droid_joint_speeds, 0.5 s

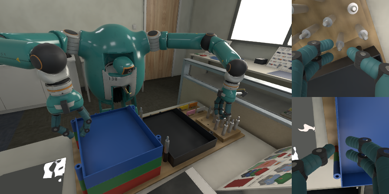R joints 91 63 -69 91 95 -87 -50, 525 -222 201, -1 6 -100, -13 99 6, 16, tips 0 -17 145, 12 16 147, -12 16 147. L joints 83 76 -77 81 -84 79 1, 517 407 129, -4 2 -100, 92 -38 -5, 20, tips 0 19 145, 12 -18 147, -12 -18 147. Torso joints 460. Base. Camera 929 -142 516, -83 32 -46, 35 94 2

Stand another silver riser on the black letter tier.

[0.00, 0.00, 0.00, 0.00, 0.00, 0.00, 0.00, 0.88, 0.000, 0.000, 0.000, 0.000, 0.000, 0.000, 0.000, 0.000, 0.000, -0.09, -0.06, -0.02, -0.03, -0.04, -0.10, 0.00, 0.88, 0.000, -0.008, 0.002, 0.000, 0.010, 0.000, 0.000, 0.010, 0.000, 0.000, 0.000, 0.000, 0.000]
